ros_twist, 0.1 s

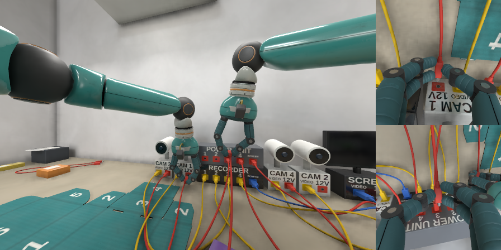R 556 -64 992, 22 13 -97, 12 98 16, 6, tips 0 -12 145, 12 11 146, -12 11 146. L 620 67 882, 19 -1 -98, 9 100 0, 6, tips 0 13 145, 12 -10 146, -12 -11 146. Base. Head 7 0. Camera 195 11 1063, 99 12 0, 12 -99 0

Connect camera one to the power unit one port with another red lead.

right_twist: {linear: {x: 0.000, y: 0.000, z: 0.000}, angular: {x: 0.00, y: 0.00, z: 0.00}}
right_gripper: {position: 0.000}
right_thumb: {thumb_x: 0.000, thumb_y: 0.000, thumb_z: 0.000}
right_index: {index_x: 0.000, index_y: 0.000, index_z: 0.000}
right_middle: {middle_x: 0.000, middle_y: 0.000, middle_z: 0.000}
left_twist: {linear: {x: 0.026, y: -0.001, z: -0.001}, angular: {x: 0.00, y: 0.00, z: 0.00}}
left_gripper: {position: 0.000}
left_thumb: {thumb_x: 0.000, thumb_y: 0.000, thumb_z: 0.000}
left_index: {index_x: 0.000, index_y: 0.000, index_z: 0.000}
left_middle: {middle_x: 0.000, middle_y: 0.000, middle_z: 0.000}
cmd_vel: {linear: {x: 0.000, y: 0.000}, angular: {z: 0.00}}
head: {pan: 0.00, tilt: 0.00}
